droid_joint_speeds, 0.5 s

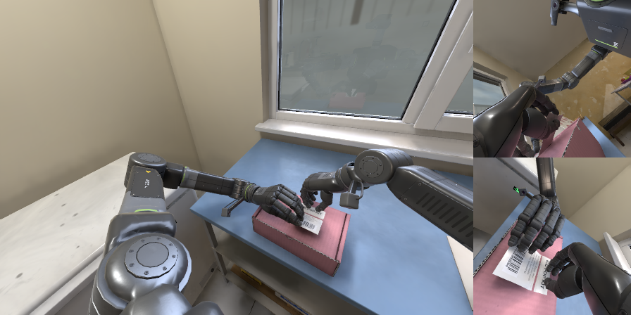R joints 95 -9 -85 62 101 -60 -30, 466 235 95, 3 1 -100, -12 99 0, 10, tips 14 35 124, 21 60 125, 4 59 125, -13 60 122, -27 62 110. L joints 65 83 -90 105 19 68 41, 373 230 116, 24 -90 -37, 2 39 -92, 3, tips 14 -36 124, 22 -56 126, 4 -53 125, -12 -51 121, -28 -52 109. Torso joints 195. Base. Head 54 29. Camera 121 77 518, 44 71 -55, 80 -59 -12

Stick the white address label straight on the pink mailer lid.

[0.00, 0.00, 0.00, 0.00, 0.00, 0.00, 0.00, 0.88, 0.004, -0.002, 0.001, 0.000, 0.000, 0.002, 0.000, 0.000, 0.000, 0.000, 0.000, 0.000, 0.000, 0.000, 0.000, 0.01, 0.02, 0.02, 0.04, 0.00, -0.03, 0.02, 0.47, 0.002, 0.055, -0.003, -0.002, -0.033, 0.000, 0.000, -0.042, 0.000, 0.000, -0.042, 0.000, 0.001, -0.046, 0.000, 0.000, 0.000, 0.000, 0.000, 0.00, 0.00]
